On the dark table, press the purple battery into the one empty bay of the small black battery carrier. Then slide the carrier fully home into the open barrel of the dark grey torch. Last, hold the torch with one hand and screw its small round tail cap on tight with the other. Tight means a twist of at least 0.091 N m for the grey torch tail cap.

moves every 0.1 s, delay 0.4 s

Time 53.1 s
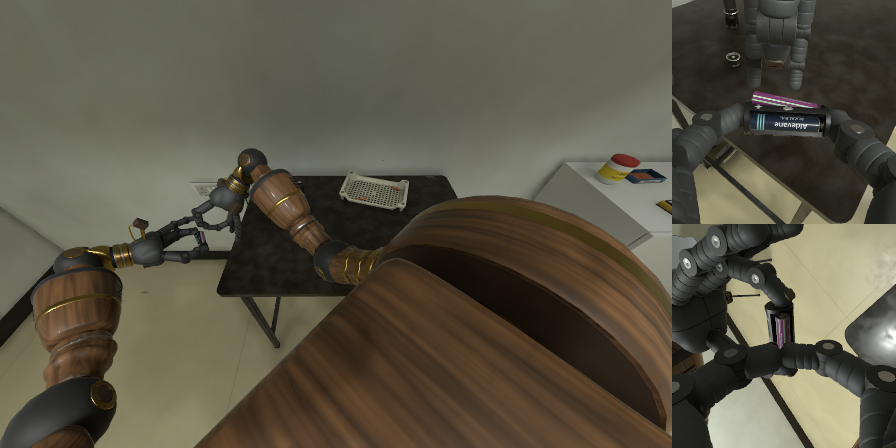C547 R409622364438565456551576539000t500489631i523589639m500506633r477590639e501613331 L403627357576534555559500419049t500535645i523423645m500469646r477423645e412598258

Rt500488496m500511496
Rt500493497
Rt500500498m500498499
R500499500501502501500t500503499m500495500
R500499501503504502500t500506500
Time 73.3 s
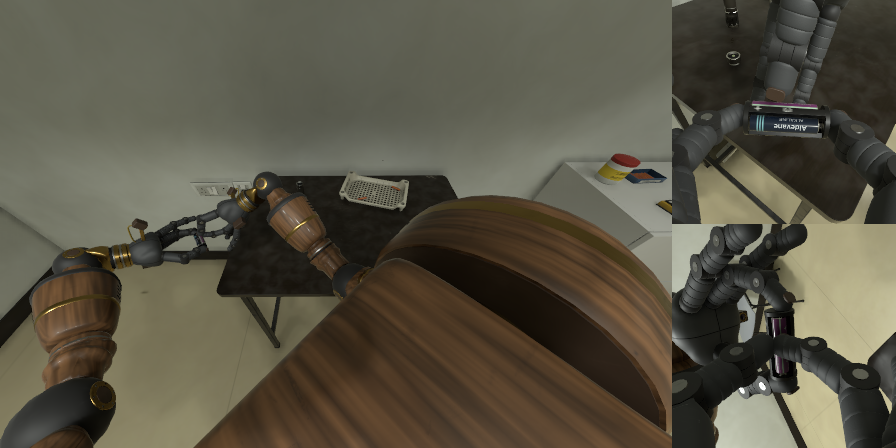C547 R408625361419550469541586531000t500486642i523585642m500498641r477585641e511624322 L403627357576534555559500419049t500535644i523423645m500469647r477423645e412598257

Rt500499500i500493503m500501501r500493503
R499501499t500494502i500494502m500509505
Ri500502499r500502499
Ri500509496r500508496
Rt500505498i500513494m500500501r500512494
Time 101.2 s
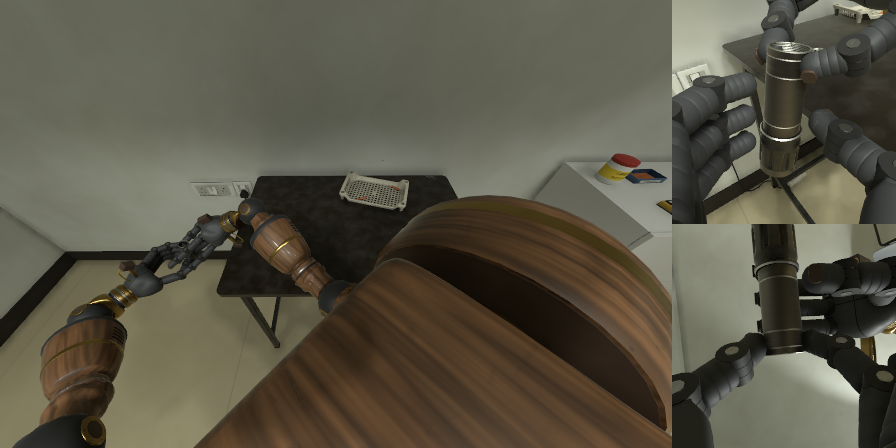C547 R391634359410540481522503402020t500480644i523582644m500518646r477582644e504626311 L385644356552509585583518447033t500525643i523474646m500474646r477474646e409605248

Lt500495500i500505500m500505500r500505500
Lt500495500
Li500506500m500505500r500506500
Lt500495500i500506500m500505500r500506500
Lt500495500i500505500m500505500r500506500
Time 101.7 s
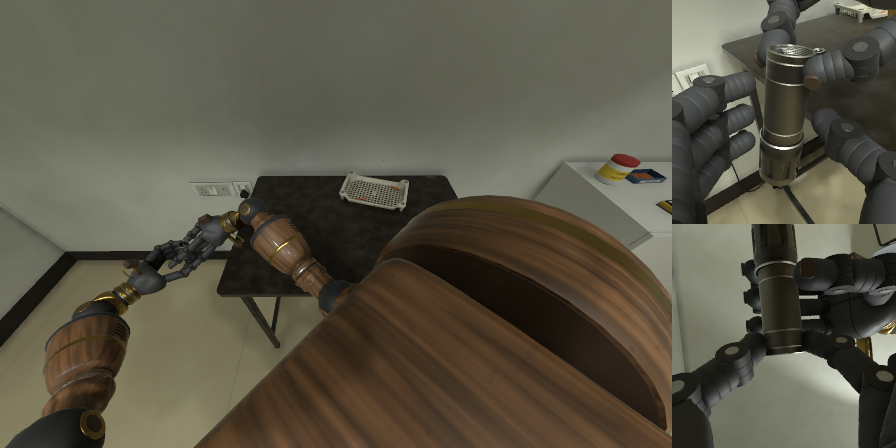C547 R391634359410540481522503402020t500480644i523582644m500518646r477582644e504626311 L385644357552510585583518447039t500529645i523473647m500472647r477472647e409604249

Lt500495500i500506500m500505500r500501500
Lt500501500i500501500m500505500
Lt500492497i500505498m500504498r500506498
Lt500479491i500511495m500510496r500514495
Lt500467484i500518493m500516493r500519493
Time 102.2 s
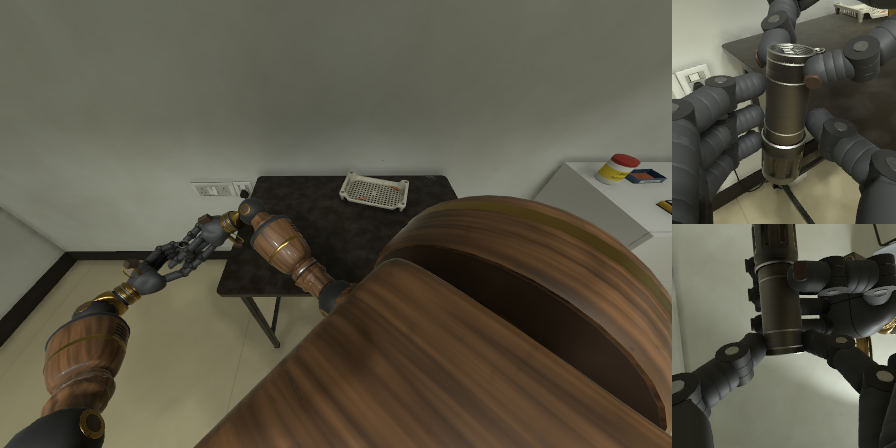C547 R391634359410540481522503402020t500480644i523582644m500518646r477582644e504626311 L385644357552510585583518448026t500523645i523480647m500479647r477479647e408604250

Lt500466482i500518493m500517493r500519493
hold
Lt500468483i500518493r500519493
hold
hold
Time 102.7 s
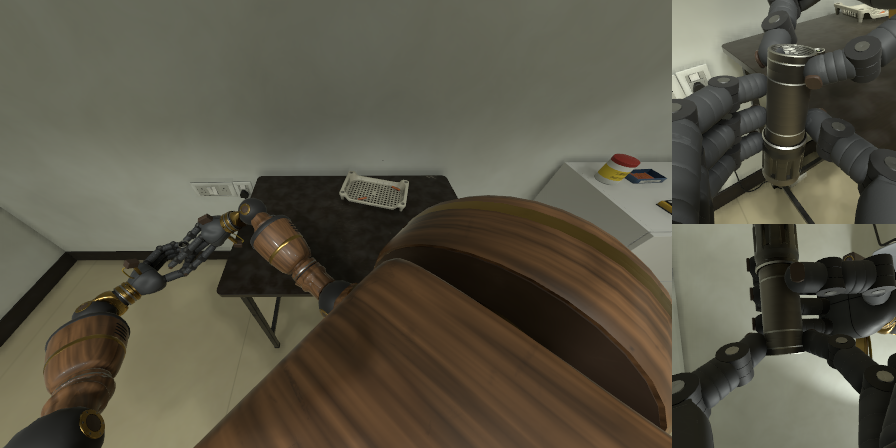C547 R391634359410540481522503402020t500480644i523582644m500518646r477582644e504626311 L385644358552510585583518448022t500521644i523482646m500482646r477481646e408604250

Rt500522490m500465481
Rt500507498m500489496
Rt500499500m500501500
Rt500498500m500502500
Rt500497500m500502500
Rt500495500i500501499m500503500r500501499
Rt500491501i500511493m500507500r500511493
Rt500493501i500515490m500507500r500515490
Ri500516489m500505500r500516489
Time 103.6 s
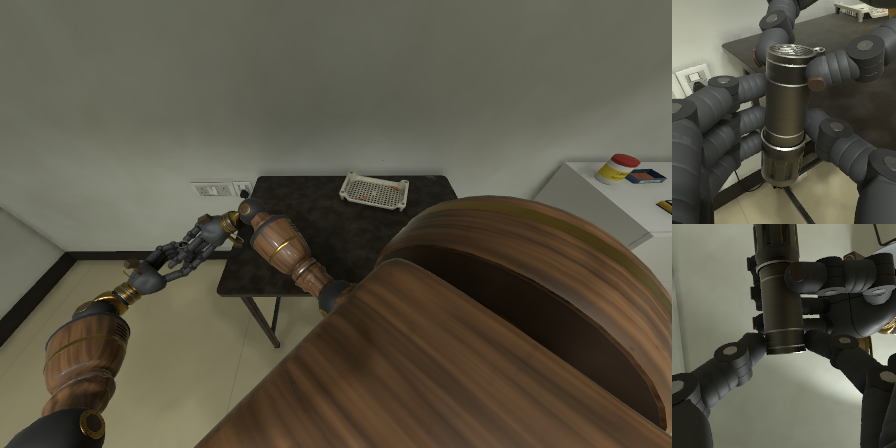C547 R391634359410540481522503402025t500479644i523582644m500521647r477582644e504626311 L385644357552510585583518448021t500521644i523482646m500482646r477480646e409604250

Ri500511492m500502500r500511492
R501498500i500507494r500507494
R506493500t500499500
R512487501
R517482502t500499500
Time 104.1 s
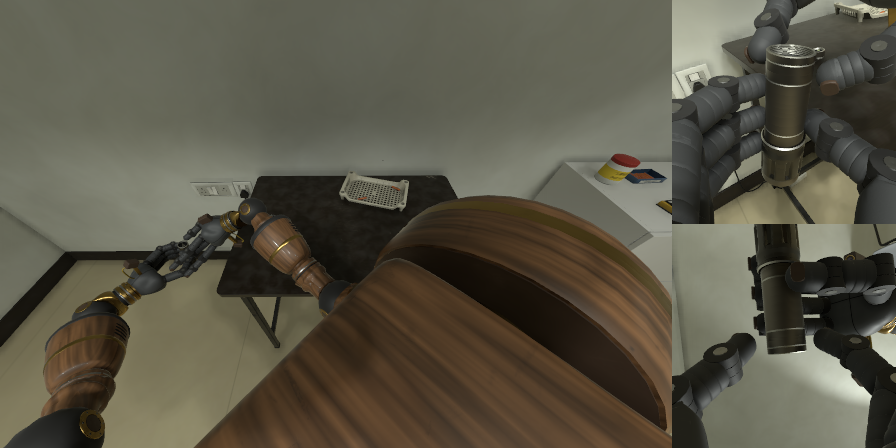C547 R391634359410540481522503402040t500471645i523595635m500529647r477595635e504626311 L385644357552510585583518448021t500521644i523482646m500482646r477480646e408604250

R517480503i500502498r500502498
R512486502
R506492501
R503497500i500503498r500503498
hold
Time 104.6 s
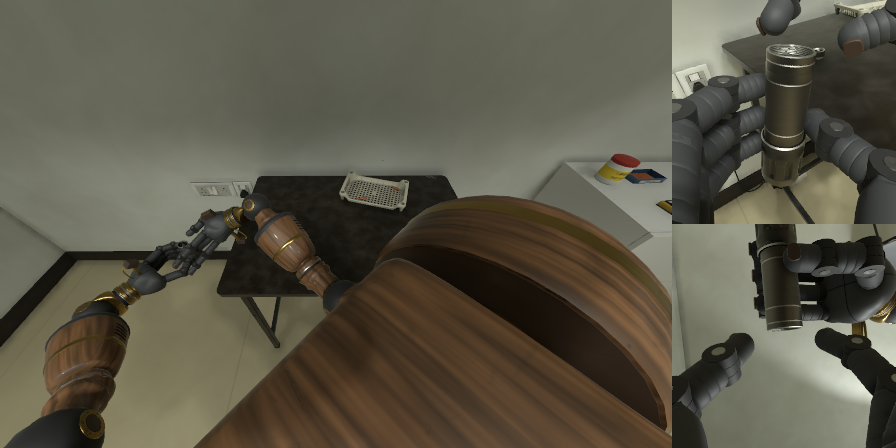C547 R395629360410540482522503402042t500470645i523598633m500529647r477598633e507627312 L385644357552510585583518447021t500521644i523482646m500482646r477480646e408604250

Ri500504496r500504497
Ri500504496r500504496
Ri500503497
Rr500503497
R502497500r500503498
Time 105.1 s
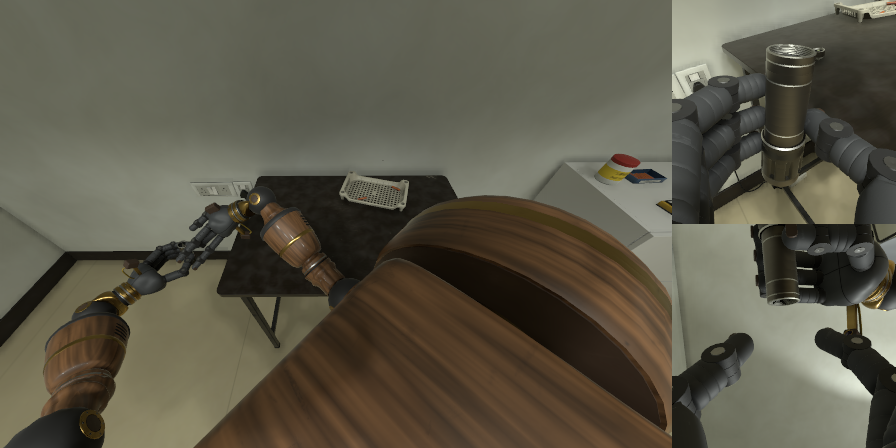C547 R399625360410540481522503402042t500470645i523599633m500529647r477599633e509628314 L385644357552510585583518447021t500521644i523482646m500482646r477480646e409604250

R512489502
R521482503r500503497
R523480503
R521483503r500501499
R514488502
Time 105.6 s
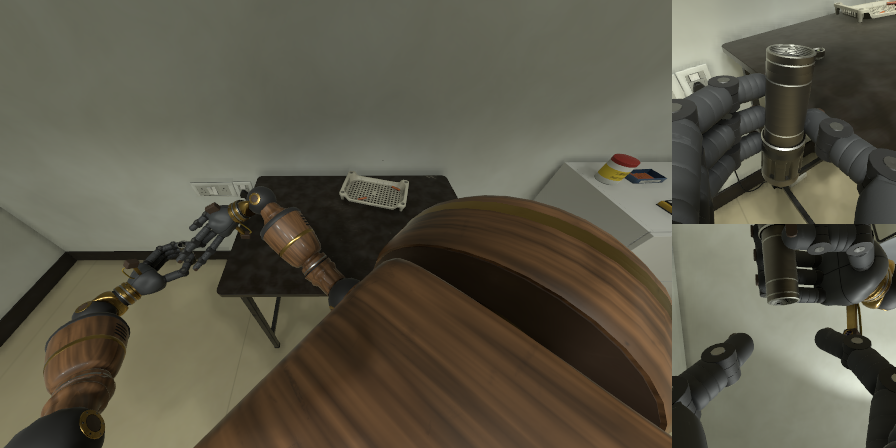C547 R399624360410540481522503402042t500470645i523602629m500529647r477600632e509628314 L385644357552510585583518448021t500521644i523482646m500482646r477480646e409604250

R506494501
hold
hold
hold
hold
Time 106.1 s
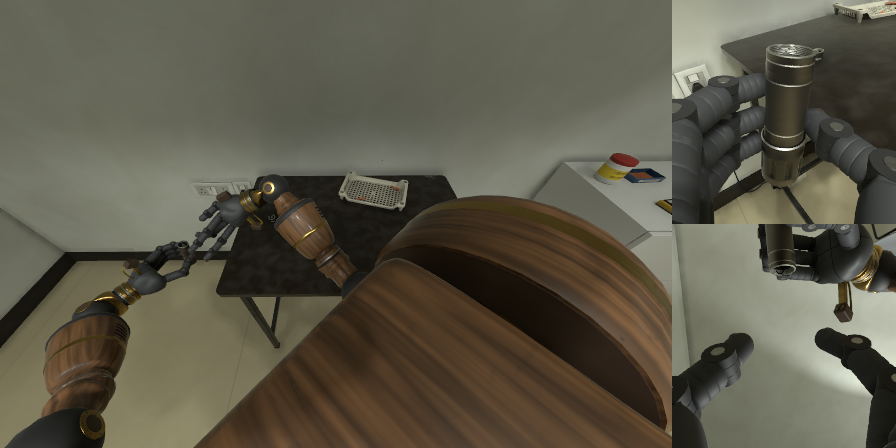C547 R409616362410540482522503402042t500470645i523602629m500529647r477603629e517628318 L385644357552510585583518448021t500521644i523482646m500482646r477480646e408604250

Rt500497501i500499502m500503501r500498502
Rt500485504i500491507m500514503r500491507
Rt500472504i500481513m500530503r500481513
Rt500462500i500479514m500534500r500476515
Rt500465496i500481509m500531497r500479511
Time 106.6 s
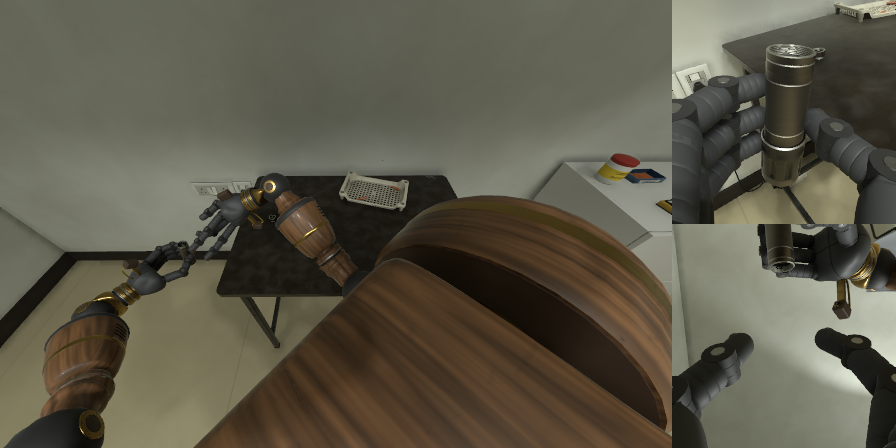C547 R410615362410540481522503402042t500470645i523602629m500529647r477603629e517628319 L385644357551510585583518448021t500521644i523482646m500482646r477480646e408604249

Rm500519496r500487506
hold
Ri500500499m500504499
Rt500499500i500499500m500500499r500498501
R505503506495504495500t500509500i500491500m500491500r500490500
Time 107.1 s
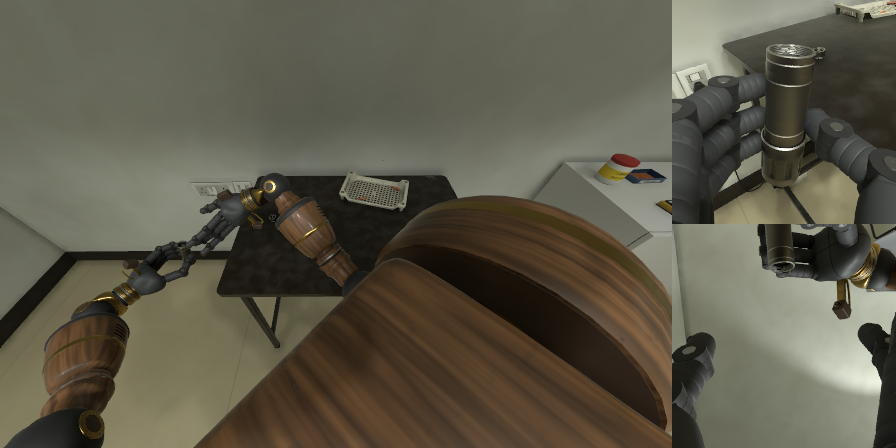C547 R410615362410540481522503402110t500436648i523579646m500564649r477580644e518628319 L385644357551510585583518448021t500521644i523482646m500482646r477480646e408604249

R510509515486509487500t500512500i500488500m500488500r500487500
R512512521481512482500t500511500i500489500m500488500r500489500
R513512523480514481500t500508499i500489500m500489500r500489500
R513513523481516480500t500507500i500489500m500489500r500488500
R513513522482517480500t500506500i500489500m500488500r500489500
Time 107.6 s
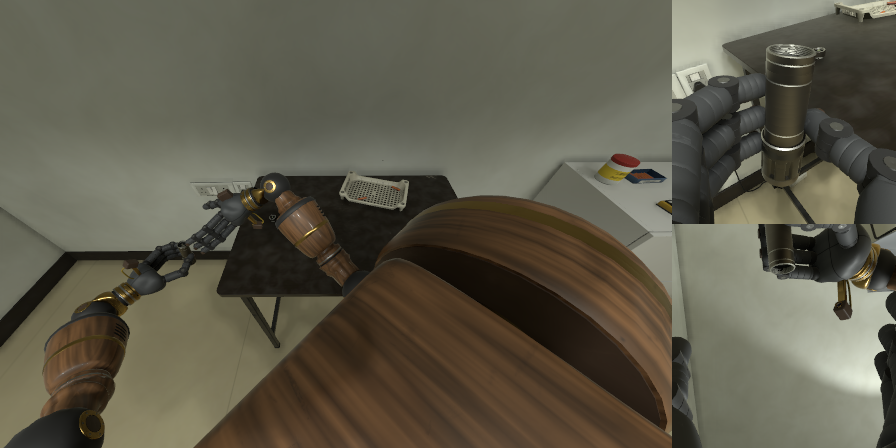C547 R410616363411542482520500402126t500426645i523571647m500570647r477571647e518628319 L385644357551510585583518448021t500521644i523482646m500482646r477480646e409604250

R512512522483518481500t500507500i500489500m500488500r500489500
R512513522484519481500t500507499i500489500m500488500r500489500
R513513522485520481500t500508499i500489500m500488500r500488500
R513513522486521481500t500509500i500488500m500488500r500488500
R513513522488522482500t500510500i500488500m500488500r500488500
